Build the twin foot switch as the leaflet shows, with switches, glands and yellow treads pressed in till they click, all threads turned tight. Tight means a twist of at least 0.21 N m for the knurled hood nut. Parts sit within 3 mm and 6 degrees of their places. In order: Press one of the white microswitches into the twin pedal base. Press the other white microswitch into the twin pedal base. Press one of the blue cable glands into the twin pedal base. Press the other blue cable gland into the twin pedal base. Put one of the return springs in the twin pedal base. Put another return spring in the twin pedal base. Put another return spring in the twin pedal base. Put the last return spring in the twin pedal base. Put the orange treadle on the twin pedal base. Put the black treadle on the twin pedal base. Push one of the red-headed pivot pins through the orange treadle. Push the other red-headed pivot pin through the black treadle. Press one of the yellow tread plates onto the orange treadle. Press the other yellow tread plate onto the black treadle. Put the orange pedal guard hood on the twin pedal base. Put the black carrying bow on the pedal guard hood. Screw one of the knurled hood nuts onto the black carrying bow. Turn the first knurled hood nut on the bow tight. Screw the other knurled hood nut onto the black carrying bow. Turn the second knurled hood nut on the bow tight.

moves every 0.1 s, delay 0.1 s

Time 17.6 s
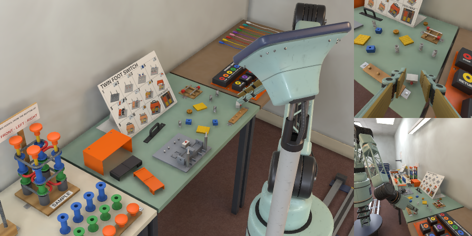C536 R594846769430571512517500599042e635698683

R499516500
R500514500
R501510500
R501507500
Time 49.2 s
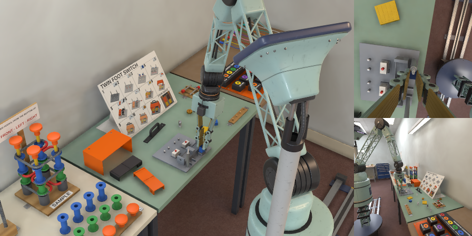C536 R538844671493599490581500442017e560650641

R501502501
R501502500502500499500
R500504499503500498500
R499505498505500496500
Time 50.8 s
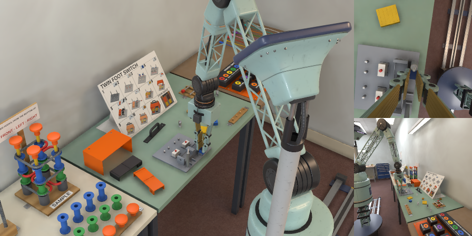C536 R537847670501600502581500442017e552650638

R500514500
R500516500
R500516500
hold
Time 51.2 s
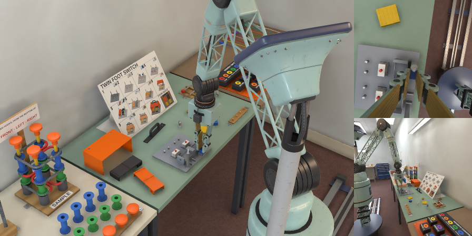C536 R537848670501600502581501442017e552650638

R500511500499500500500
R500507500
R500502500
R500498500
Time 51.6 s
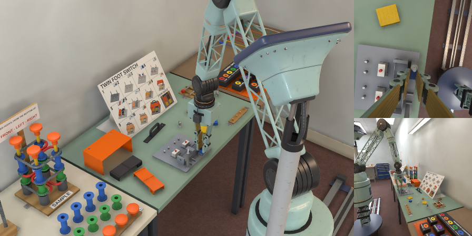C536 R537848670501600501581500442017e553650638

R500497500
hold
hold
R500497500500500500510
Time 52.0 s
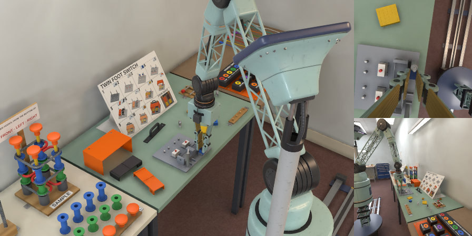C536 R537848670500600501581500442017e553650639

R500497500500500499505
hold
hold
hold
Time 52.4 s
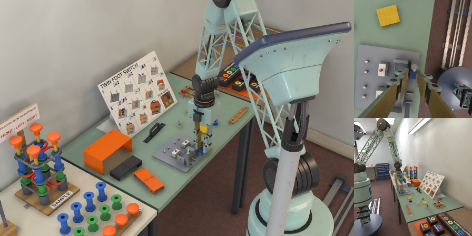C536 R537847670501600501581500442022e553650638

hold
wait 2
R499490499500498500500
R498479498501496500500
R497471497501492500500
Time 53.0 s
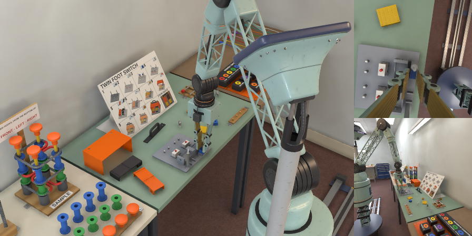C536 R537844670501600501583500443022e554646634

R495471496502488500516
R493473495502484500500
R492476494502482500500
R492482495502481499500
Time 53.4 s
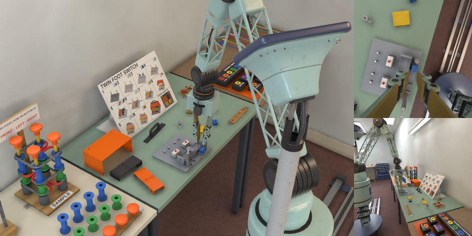C536 R535833668500600504590502457025e557639626

R493485494503481499500
R492486494503482499500
R492487494503482499500
R492489495502482498500
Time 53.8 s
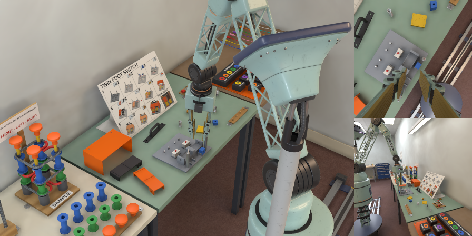C536 R532825666500600509599501487038e557633615

R493489494502481498500
R492491494503481498500
R493491494503482498500
R492492494503482498500
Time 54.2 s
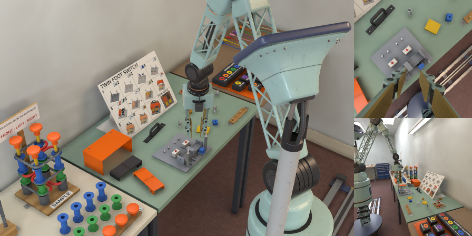C536 R528821663500599513599498516038e557630609

R492493494502482498500
R492493494503482498500
R492493494503481497500
R493494494503481497500
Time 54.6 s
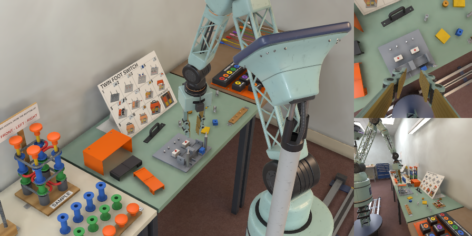C536 R525817661499598518591494542038e556628603

R493495494503482497500
R493495494503482497500
R492495494503482496500
R492496494503482496500
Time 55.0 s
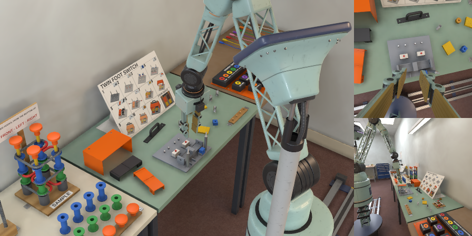C536 R522815658499598521578488562038e556626600

R492496494503482496500
R493496494503482496500
R493496493503482496500
R492497494503482496500
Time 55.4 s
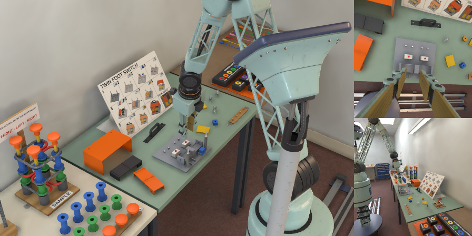C536 R519813656498597526557480580038e554625596

R492497494503482495500
R492498494503483495500
R493498494503483495500
R493498494503482495500
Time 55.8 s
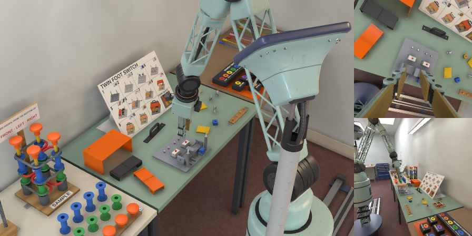C536 R515812653498595530529472591038e552624591

R492498494503483495500
R493499495503484495500
R494500496503486495500
R495500496502488496500
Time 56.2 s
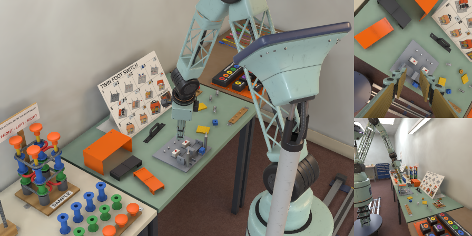C536 R512811651497594534503466594038e550624589

R496500497501491497500
R497501498501494498500
R498502499501496499500
R499501499
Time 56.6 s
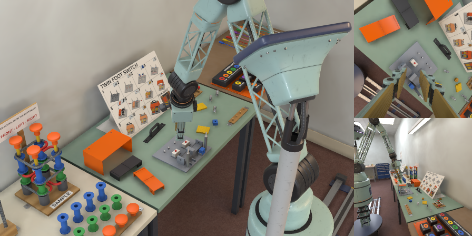C536 R511811649497593536491464593038e549624588

hold
hold
hold
B500498500
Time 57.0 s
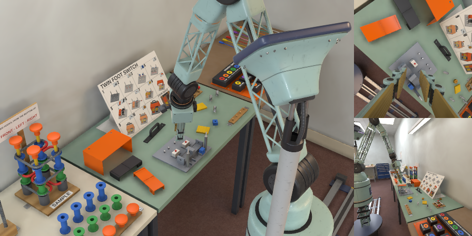C536 R511812649497593536489464593038e549624588

B500493500
B500484500
B500475500
B500467500
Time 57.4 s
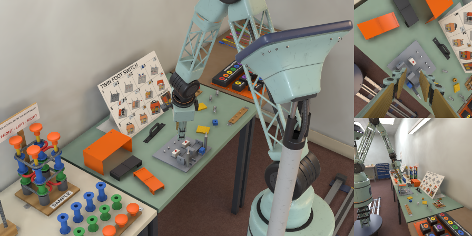C536 R514811654497593536489464592038e552624593

B500460500
B500453500
B500448500
B500443500
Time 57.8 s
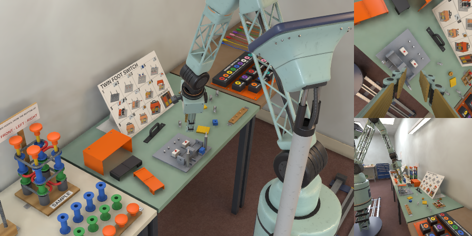C536 R525812670497593536489464593038e563624608

B500439500
B500435500
B500433500
B501432500
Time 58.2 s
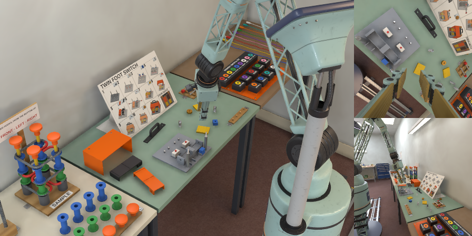C536 R538812689497593536489464593038e575624625

B501433500
B500435500
B499436500
B500439500
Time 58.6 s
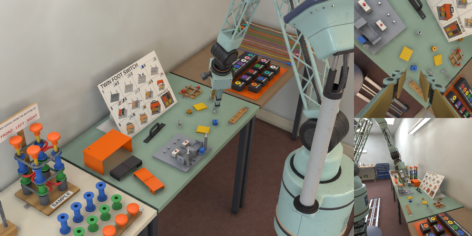C536 R555812713497593536489464593038e591624649

B501444500
R499500500500500499500 B500449500
B500456500
B500462500
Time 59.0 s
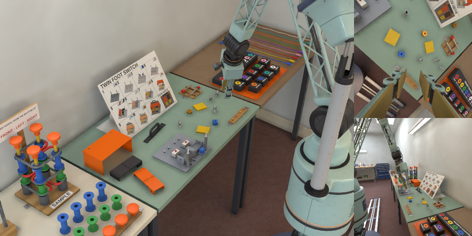C536 R569811734497593536489464593038e607624672

B500470500
B500478500
B500486500
hold
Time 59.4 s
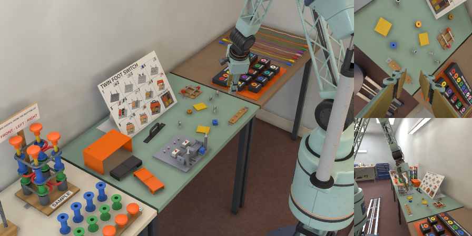C536 R575812742497593536489464593038e613624681

hold
hold
hold
hold
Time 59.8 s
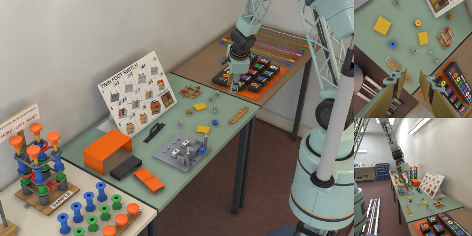C536 R575811742497593536489464593038e613624681

hold
R499499499501497499500
R497499498501493498500
R495499496502490496500
R494501495503487495500
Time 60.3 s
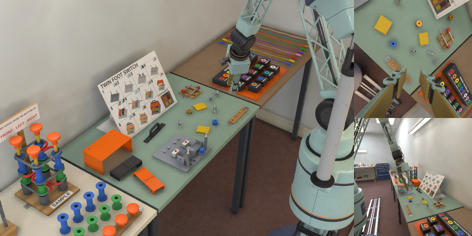C536 R574811742497593537482463591038e613624680

R493502494503485494500
R493503494503484493500
R492504493503483493500
R492505493503483493500
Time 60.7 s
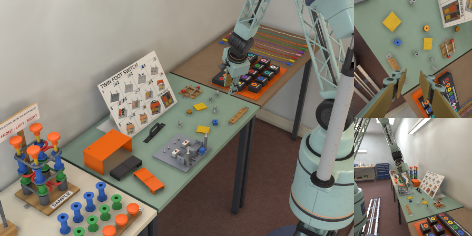C536 R572812739497592540462462584038e610625678

R493505494504483493500
R492506494504484492500
R492507494503484492500
R492508493503484492500
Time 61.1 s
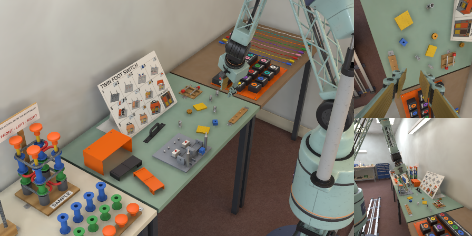C536 R568815736497589545436464568038e602628677

R493508494503484492500
R492508493503484492500
R493510494503484492500
R492511493504484492500
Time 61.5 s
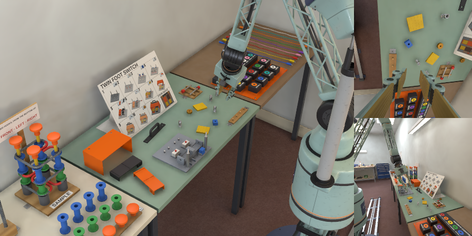C536 R565818734497588548419470551038e597630676

R492512494504484492500
R492513493503484492500
R492515494503485491500
R493516494503485491500
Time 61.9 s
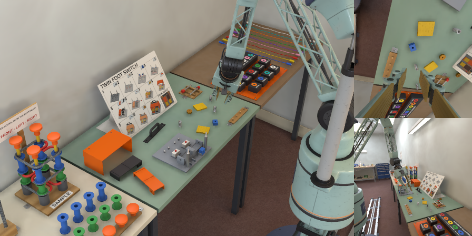C536 R562823731496586551407478528038e588635676

R492519494504485491500
R493523494504485491500
R493527494503486492500
R495530495502488493500
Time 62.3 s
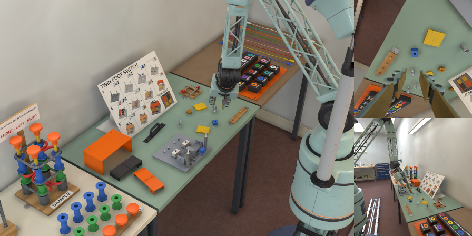C536 R559831728496583555401491506038e575643676

R496529496502492495500
R497525498501495497500
R499518499
R500512500
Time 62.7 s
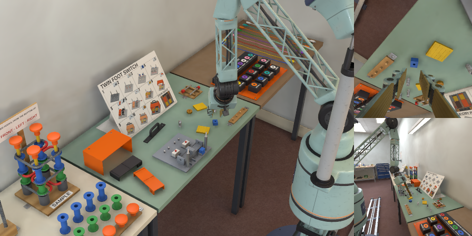C536 R557844727495582557400500492038e559657679

R500506499500500500500
hold
hold
hold
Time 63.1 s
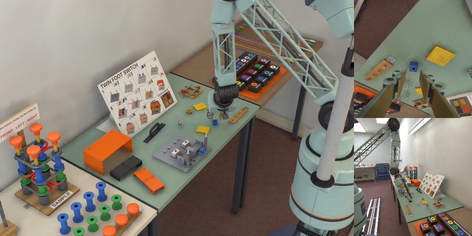C536 R557847727495582557400500492038e558659680

R500506500
R500513499
R500515500
R500513500
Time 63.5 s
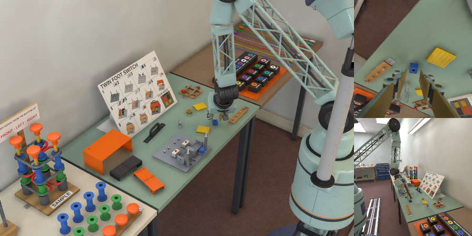C536 R557849727495582557400500492038e555662681

R500509500
R500506500
R501503499
hold
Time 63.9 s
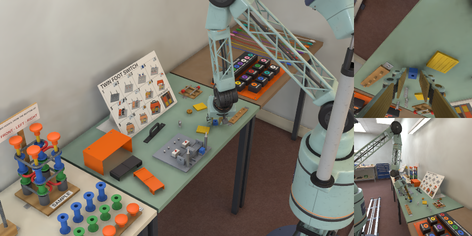C536 R557853727495582557400500492038e551667682

R500500500
R500499500500500500462
hold
hold
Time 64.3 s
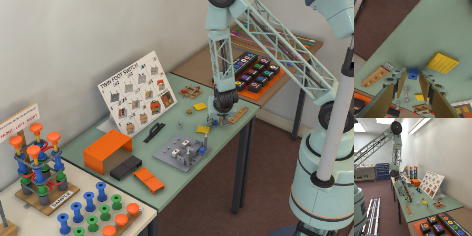C536 R557853727495582557400500492033e552667682

hold
hold
hold
hold
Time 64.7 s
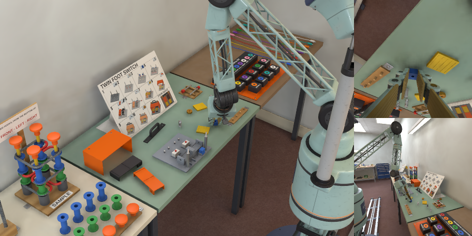C536 R557853727495582557400500492022e552667682

hold
R499491501498500500500
R499483502495500499500
R499479504490501499500
R497481506487500499500
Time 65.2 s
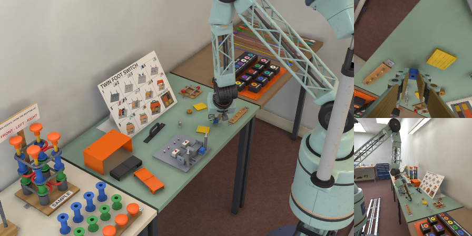C536 R557849727496584554400501492022e556662682

R497484507485500499500
R497487506486500499500
R496490506487500500500
R497493504490500500500
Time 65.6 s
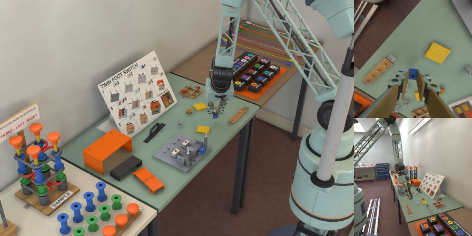C536 R555842730499594534400501492022e576647689

R499496503493500500500
R498497503495500500500
R498497503496500500500
R499497502496500500500
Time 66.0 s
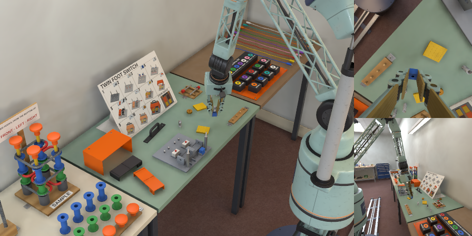C536 R554841731499597526400501492022e581645692

R500498502496500499500
R499497502495500500500
R497498502495500500500
R499498503495500500500
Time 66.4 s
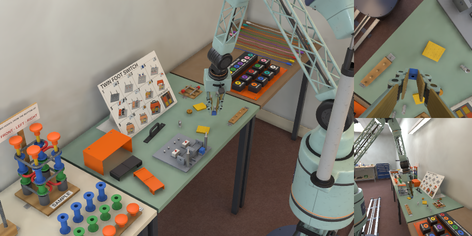C536 R554840732499598520400501493022e584644694

R499498503495500500500
R500499503495500500500
R498499501495499500500
R498498502495499500500
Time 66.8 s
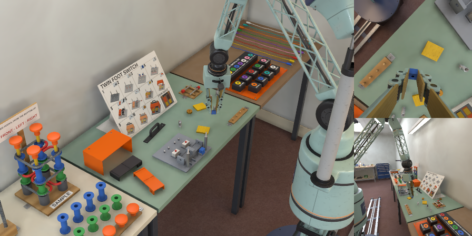C536 R554839733499599514400500493022e586644696

R499498502495500499500
R499499502495500500500
R498499502494500500500
R498497504490500499500
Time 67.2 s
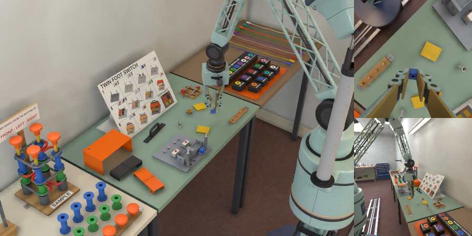C536 R553838734500600505400501492022e588645700

R496496506487500499500
R495497507483500499500
R495497507481500500500
R494498508481500500500
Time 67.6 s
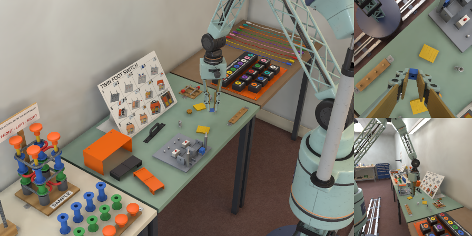C536 R551836736503599484400501492022e589650710

R494498508481500500500
R495500509481500499500
R496501509480500499500
R496502508480501499500
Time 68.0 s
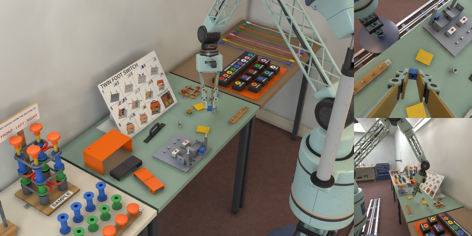C536 R548836740504590458400500491022e588662725

R496502508481501499500
R496503508481500499500
R496504508481500499500
R497506507482501499500
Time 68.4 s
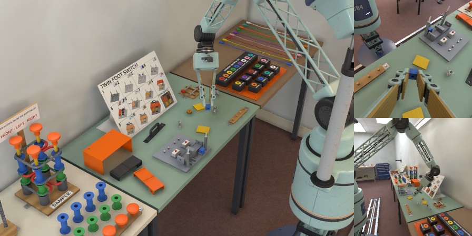C536 R546836743506576435400500491022e585679741

R498506506483501498500
R499507505486500499500
R499507504489500499500
R500507502492501499500
